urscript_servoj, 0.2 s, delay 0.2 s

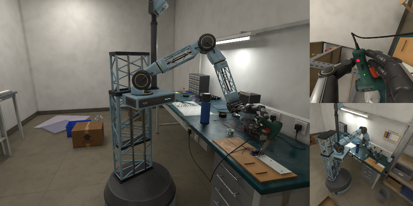R joints -51 57 -13 103 -99 73 -30, 783 275 224, 85 -53 -4, -14 -15 -98, 32, tips 0 -27 175, 30 19 177, 0 28 177, -30 63 179. Torso joints 512. Base. Camera 1114 -715 548, -76 60 -25, 62 78 0
servoj([-0.8918, 0.9879, -0.2310, 1.7955, -1.7242, 1.2698, -0.5290])
rq_move(201)
set_thumb([0.000, -0.027, 0.175])
set_index([0.030, 0.019, 0.177])
set_middle([0.000, 0.028, 0.177])
set_ring([-0.030, 0.063, 0.179])
set_torso([0.512])
set_base([0.000, 0.000, 0.0000])

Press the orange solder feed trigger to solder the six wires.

servoj([-0.8924, 0.9817, -0.2314, 1.7982, -1.7238, 1.2682, -0.5312])
rq_move(225)
set_thumb([0.000, -0.003, 0.166])
set_index([0.030, 0.000, 0.169])
set_middle([0.000, 0.008, 0.170])
set_ring([-0.030, 0.062, 0.179])
